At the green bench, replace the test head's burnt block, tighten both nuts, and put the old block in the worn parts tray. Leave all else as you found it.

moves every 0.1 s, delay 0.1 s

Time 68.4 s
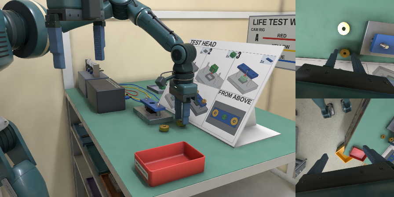C516 R464519381500600499547501588110e417483326 L525574446500600500475500597048e476482489

L484484515500528500500
L477483521500540501500
L472483525500548500500
L470484527500552500500
L470486527501552500500
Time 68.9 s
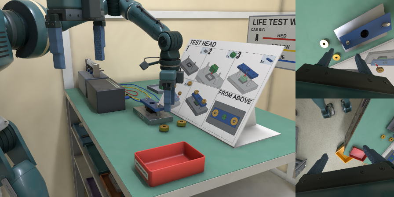C516 R464519381500600499547501588110e417483326 L513566457500600499544501590067e466480508

L471489526501551501500
L475495522501543501500
L482502516501530501500
L490505509501517500500
L497503504500507500500
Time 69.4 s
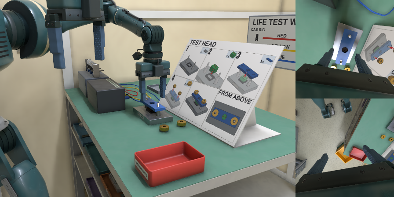C516 R464519381500600499547501588110e417483326 L502564468500600500591500541067e456488522

L499501501
L500500500
hold
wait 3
L500504500
L500509501
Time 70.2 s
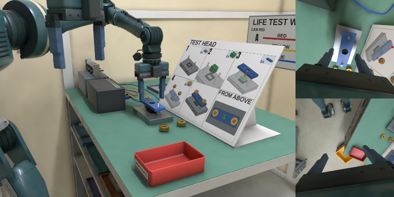C516 R464519381500600499547501588110e417483326 L502565468500600500591500541067e456488522

L500511501500501501500
L501509500500501500460
L501507500500500500460
L500505500500500500460
L500502500500500500460
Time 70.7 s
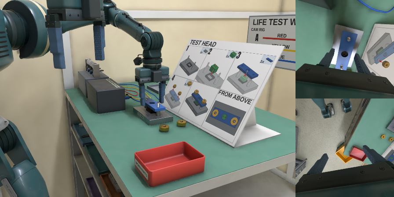C516 R464519381500600499547501588110e417483326 L502569468499600500591501541053e457488521

L500501500500500500460
L500500500500500500460
hold
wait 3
L500496500
L500490500
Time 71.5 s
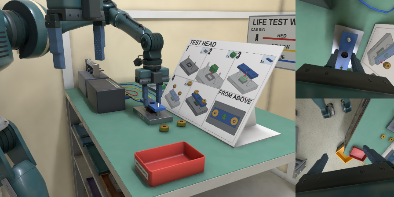C516 R464519381500600499547501588110e417483326 L502569468499600500591501541039e457488521

L500483500
L499480499
L496481494
L491486487
L484501476e508492490
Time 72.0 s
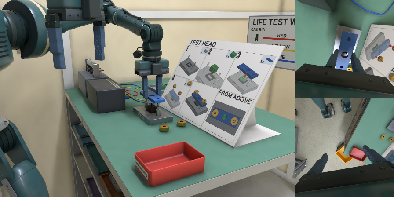C516 R464519381500600499547501588110e417483326 L501560466499600500591500541039e456486522

L478516466e515490482
L474529461e522489473
L473534461e525491467
L477533468e523496469
L484528478
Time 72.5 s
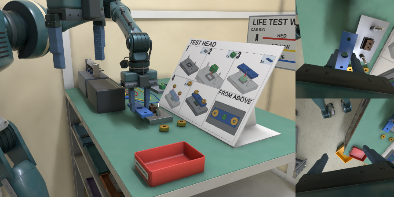C516 R464519381500600499547501588110e417484327 L489572448499600501591500540039e466481508

L492520488
L497512496e506499490
L500505500e502497495
hold
hold
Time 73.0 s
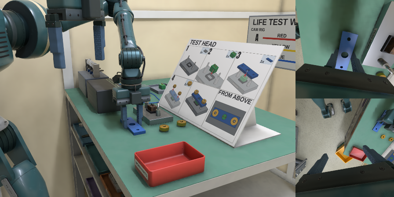C516 R464519381500600499547501588110e417483327 L486580444499600500591501541039e470481503

L500501500
L500501500500500500515
L500501500500500500514
hold
hold
hold
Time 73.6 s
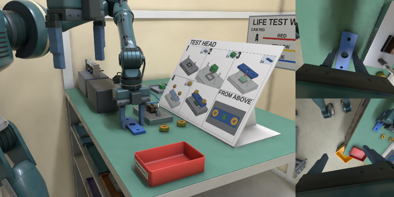C516 R464519381500600499547501588110e417484326 L486580444499600500591500541053e470481502

L500498500
L500496500
L500493500
L501490501500500500503
L505486507
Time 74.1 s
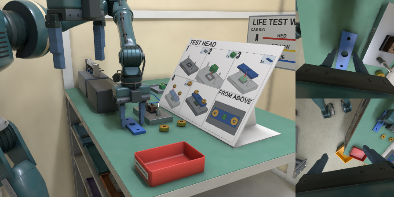C516 R464519381500600499547501588110e417483326 L486577444499600500591500540054e469480504

L510481516500500500497
L518475528
L525471537
L527473540
L525479538
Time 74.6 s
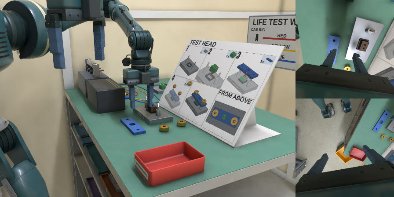C516 R464519381500600499547501588110e417484326 L496564459500600499591501540051e458483518

L519490529
L513499519
L507502510
hold
hold
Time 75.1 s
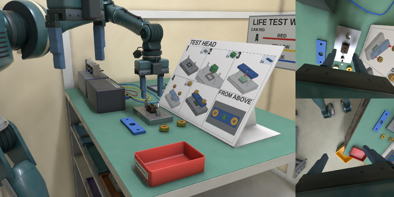C516 R464519381500600499547501588110e417484326 L502562468499600500591501540051e455486523

hold
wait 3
L501510499
L502520498
L502521498
L501517499500499500460
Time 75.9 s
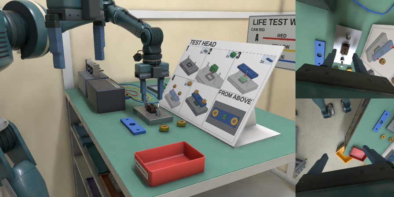C516 R464519381500600499547501588110e417483327 L503568467499600500591501540051e457486520

L500512500500499500460
L500508500500500500460
L500504500500500500460
hold
hold
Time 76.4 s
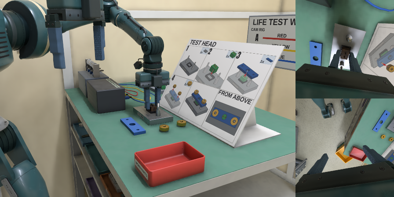C516 R464519381500600499547501588110e417483327 L503572467499600500591501541022e459486519

L500495500
L500488500
L500480497
L500475493e497497501
L499475482e504490493
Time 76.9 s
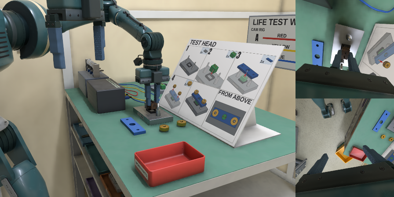C516 R464519381500600499547501588110e417484327 L503566467499600500591501541021e457485520

L499479471
L500489458
L500501448
L500511443
L499518444
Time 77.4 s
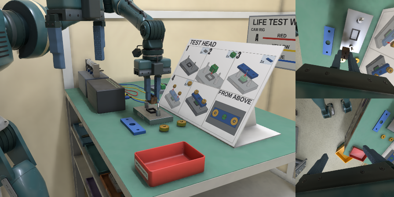C516 R464519381500600499547501588110e417483326 L502560446499600501591501541021e468475501

L499524448
L500527453
L501526464
L501522477
L501517490
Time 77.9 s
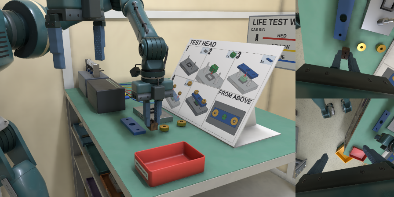C516 R464519381500600499547501588110e417483326 L502574422499600501591501541021e477478479

L501512497
L501506500
L500502500
hold
hold
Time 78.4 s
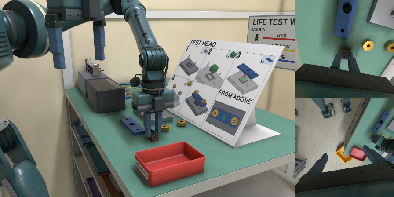C516 R464519381500600499547501588110e417483326 L502577421499600500591501541021e478479477

L500500500500500500515
L500500500500500500514
hold
hold
L500499500
L500496500
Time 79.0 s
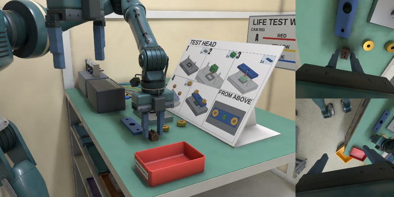C516 R464519381500600499547501588110e417483326 L502577421499600500591501541035e478479477

L500491500
L500486500
L499482506501500500516
L498479515
L496477530502500501500
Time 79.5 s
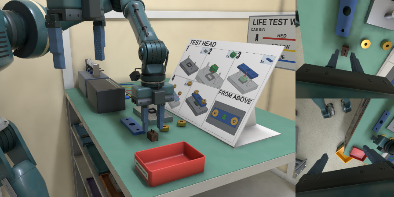C516 R464519381500600499547501588110e417483326 L501570422499600501591500541044e476475482

L494478547504500502500
L493481558505499502500
L493485563505499503500
L494489565505499503500
L497491566505499502500
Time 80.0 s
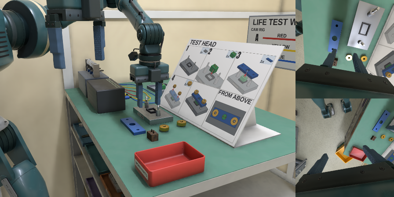C516 R464519381500600499547501588110e417483326 L499560450496600507591501542051e464474507

L499492567505500502500
L501492567504500502500e467534546
L502494564503500501500
L503497559503500501500
L505498554503500501500e478571521
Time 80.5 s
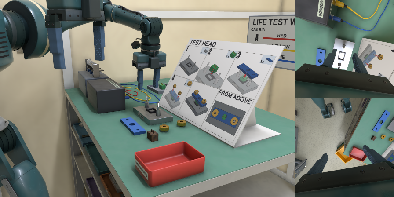C516 R464519381500600499547501588110e417484326 L499556487494599513591500542051e448496530

L507499557504500501500e482571509
L508500565504499502500e483546505
L510500567e486517505
L511501567503500501500e491503504
L514502566504500501500
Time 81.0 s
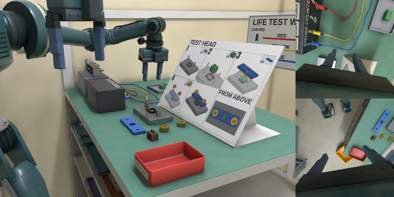C516 R464519381500600499547501588110e417483326 L504556515492598515590501543051e440517534

L516504566
L518507566503501501500
L518509564503501501500
L515512556504500501500
L513514548e522459488
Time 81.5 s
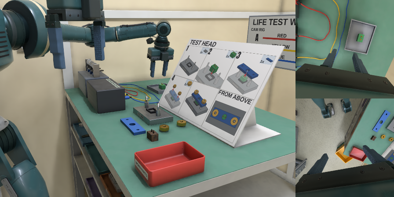C516 R464519381500600499547501588110e417483326 L513560549489598519591502542051e445506532

L511515538503500499500
L509515525
L506513513
hold
hold
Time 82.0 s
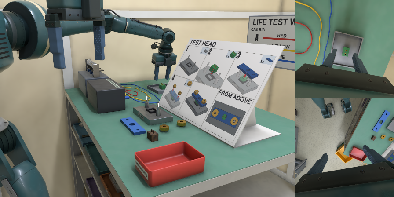C516 R464519381500600499547501588110e417484327 L516567563489597522591501542051e453497526

L501499500501500500500
hold
hold
hold
L500501500496501498500
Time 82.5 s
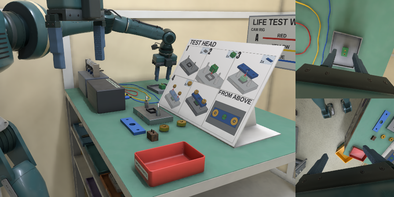C516 R464519381500600499547501588110e417484327 L517567563489597523591500542051e454497526

L501503500493501496500
L501505501490501495500
L501505500489501495500
L501505500489501495500
L501506499491501496500
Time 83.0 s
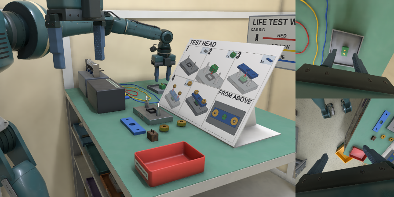C516 R464519381500600499547501588110e417484327 L517569563498600505591500540051e453500527

L500510500495501498500
L500513500498500499460
L500513500499500499460e506500495
L500509500500500500460e505500497
L501504500501500500463e503500498
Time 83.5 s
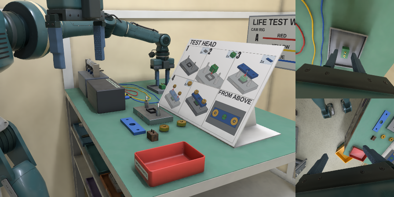C516 R464519381500600499547501588110e417484327 L517575563500600500592500540033e455501525

hold
hold
hold
L500498500
L500496500
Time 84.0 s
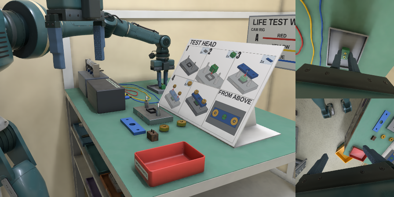C516 R464519381500600499547501588110e417484326 L517575562500600501592500540021e455501525

L500493501
L499490499
L498489492
L497491483499500500500e479508515
L497491475499500501500e475520517
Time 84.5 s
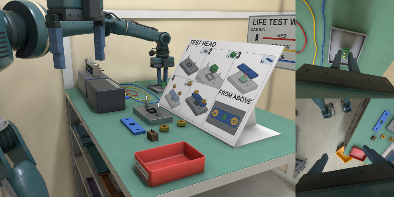C516 R464519381500600499547501588110e417484327 L517570559500600500592500540021e449501529

L496489465e474531515
L495485458e477529511
L492485453e481523507
L491485445500500500500e487516504
L491486440
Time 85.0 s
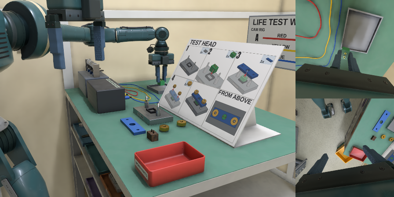C516 R464519381500600499547501588110e417483327 L514564539500600501592500540021e438514535

L491488439
L491491439
L491491438499500501500
L491493437
L490495437
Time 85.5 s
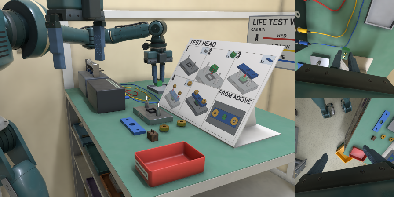C516 R464519381500600499547501588110e417483326 L508558503500600501592499540021e441512534

L490498437
L491502438
L491510443e526462482
L491518448499499501500e526469478
L493524463
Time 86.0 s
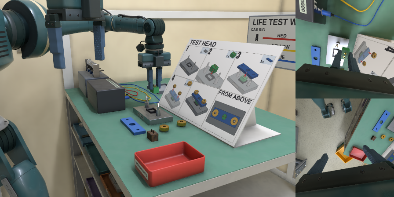C516 R464519381500600499547501588110e417483326 L504559475500600501592500540021e453493526

L497524480
L498519492
L499511498
L500505500
hold
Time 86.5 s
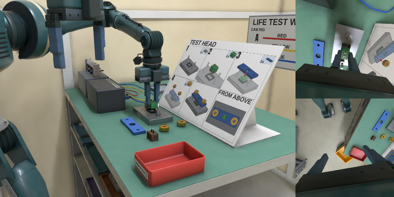C516 R464519381500600499547501588110e417484327 L502568467499600500591500541021e457491522

hold
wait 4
L500500501
L500500502
L500501502
L500503501
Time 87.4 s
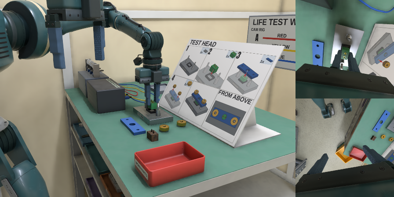C516 R464519381500600499547501588110e417484327 L502569468499600500591500541021e457491522

L500505501
L500506500
L500506500
L500506500
L500505500
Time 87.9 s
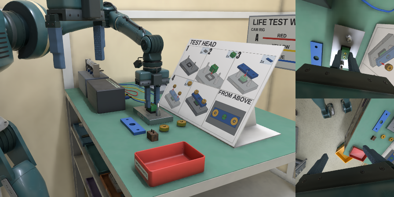C516 R464519381500600499547501588110e417484327 L502572468499600500591501541021e457491522

L500503500
hold
hold
L500500500
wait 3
L500500500500500500515
L500500500500500500514
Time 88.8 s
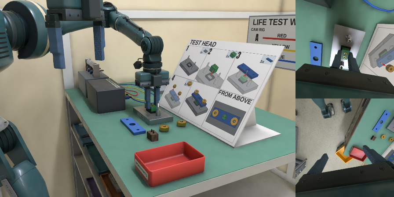C516 R464519381500600499547501588110e417484327 L502572468499600500591500541024e457491522

hold
hold
hold
L501498500
L501496500
L500490500
